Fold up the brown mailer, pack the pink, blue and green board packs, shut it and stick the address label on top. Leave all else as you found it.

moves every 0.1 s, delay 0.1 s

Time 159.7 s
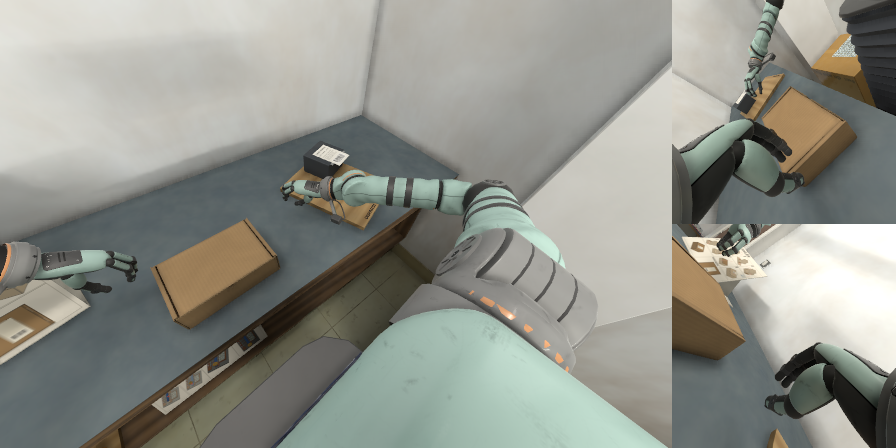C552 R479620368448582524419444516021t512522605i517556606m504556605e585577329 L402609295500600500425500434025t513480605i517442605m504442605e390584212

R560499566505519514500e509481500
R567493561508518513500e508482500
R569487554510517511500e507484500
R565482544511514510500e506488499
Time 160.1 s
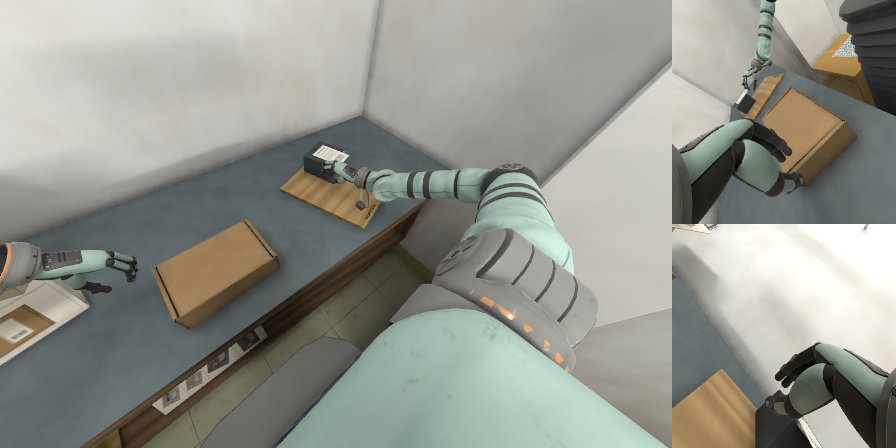C552 R505619397442568545439427531021t512522605i517556606m504556605e589568329 L402609295500600500425500434025t513480605i517442605m504442605e390584212

R557478534511511508500e504490500
R546479524510509506500e503491499
R533483515507506504500e503495498
R519489507505503502500e501497499
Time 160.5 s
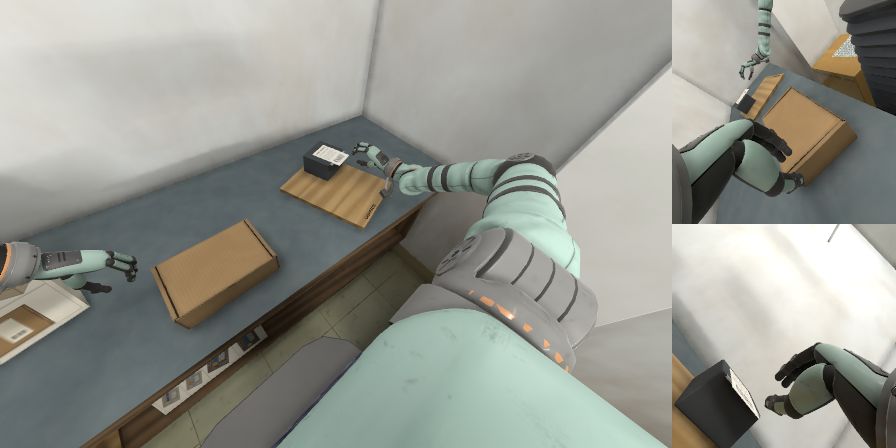C552 R528611411443553562452417527021t512522605i517556606m504556605e592562329 L402609295500600500425499434025t513480605i517442605m504442605e390584212

R507495502
hold
R499498498500501500500
R500498498
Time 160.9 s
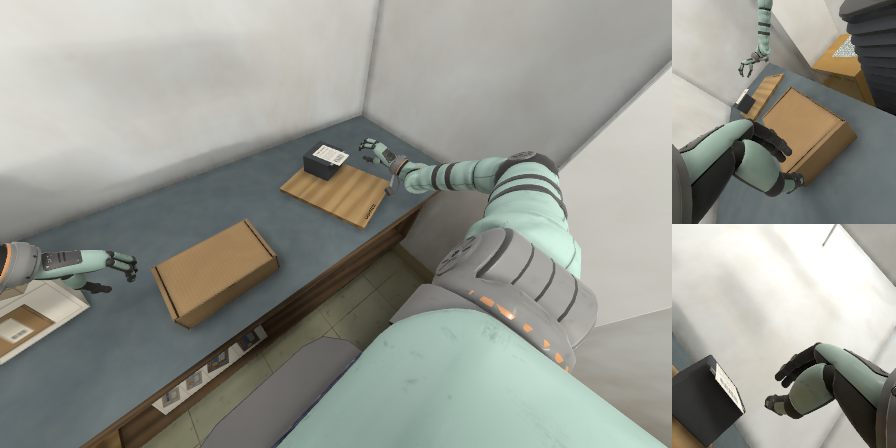C552 R532609413443551565453415526021t512522605i517556606m504556605e592561329 L402609295500600500425499434025t513480605i517442605m504442605e390584212

R499501499500500501500
R490516504502500504500
R481531509505500508500
R477531511505501507500
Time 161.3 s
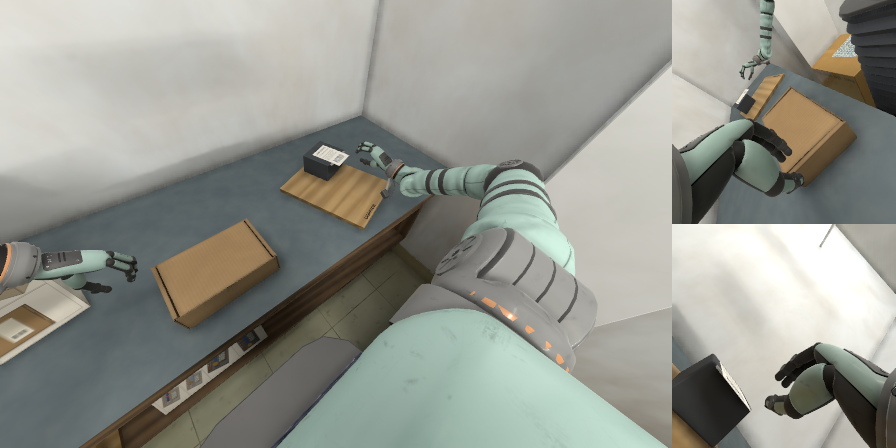C552 R529614415441547566457413524021t512522605i517556606m504556605e590566330 L402609295500600500425499434025t513480605i517442605m504442605e390584212

R476521510503501505500
R479510508
R482502507
R485498507
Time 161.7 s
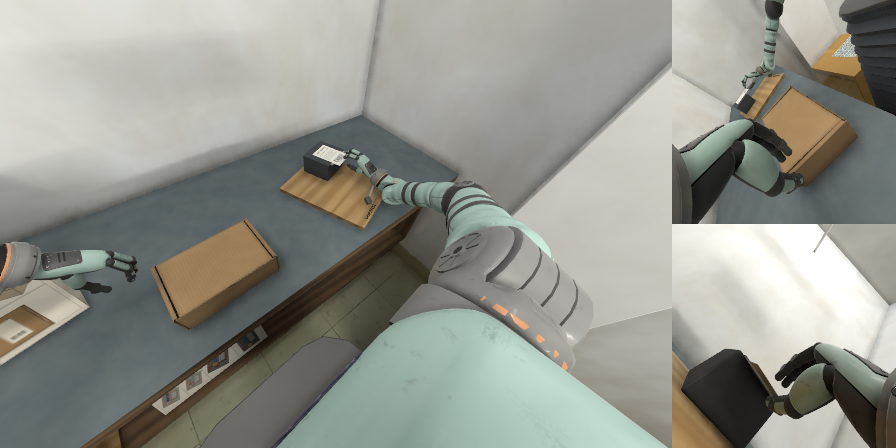C552 R519623419439540568463409521021t512522605i517556606m504556605e576582331 L402609294500600500425499434025t513480605i517442605m504442605e390584211

R487498506
R492499503
hold
hold
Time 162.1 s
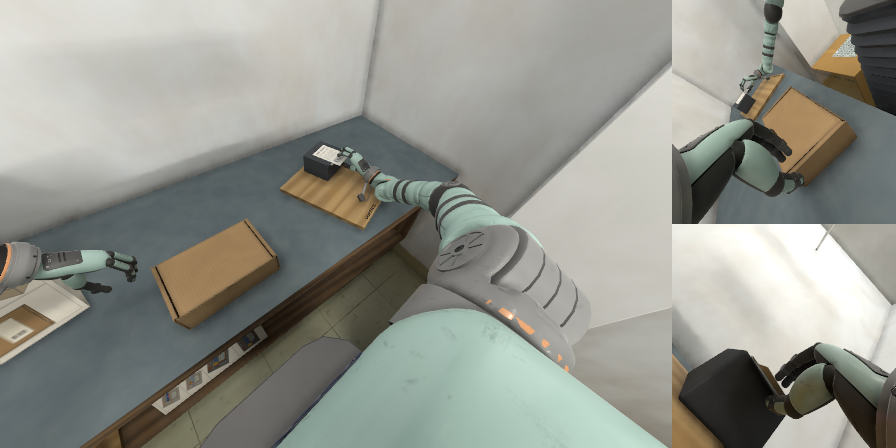C552 R515623422439540568463409521021t512522605i517556606m504556605e570584333 L402609295500600500425499434025t513480605i517442605m504442605e390584212

R500497498
Rt500505500i500495500m500497500
Rt500507500i500493500m500495500
Ri500493500m500494500
